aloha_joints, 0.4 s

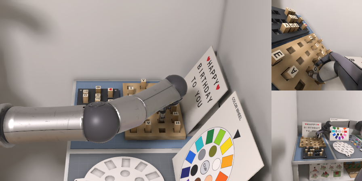R joints 114 53 53 75 -42 -49 -52, 582 -235 40, 0 0 -100, 60 80 0, 6, tips 13 25 105, 13 51 106, 5 37 63, -8 34 55. Torso joints 646. Base. Camera -194 -986 927, 53 60 -60, 77 -64 4
[1.981, 0.922, 0.917, 1.307, -0.737, -0.862, -0.902, 0.07, 0.013, 0.025, 0.105, 0.013, 0.051, 0.106, 0.005, 0.037, 0.063, -0.008, 0.034, 0.055, 0.646, 0.000, 0.000, 0.000]

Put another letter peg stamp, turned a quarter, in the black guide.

[2.053, 0.918, 0.913, 1.303, -0.738, -0.923, -0.867, 0.00, 0.013, 0.033, 0.103, 0.014, 0.045, 0.104, 0.005, 0.037, 0.058, -0.008, 0.034, 0.051, 0.646, 0.000, 0.000, 0.000]
